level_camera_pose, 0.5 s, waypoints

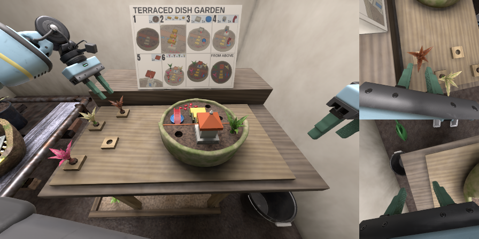R 367 233 179, 2 100 0, -100 2 -3, 62. L -287 266 397, 44 89 -16, -32 -1 -95, 30. Base. Head 9 46. Camera 380, 0 72 69, 100 0 0
R592558295502600500400502497062 L428567349544589484468499405030 B500500500 E500500

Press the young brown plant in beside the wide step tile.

L434580347545588484468499405030
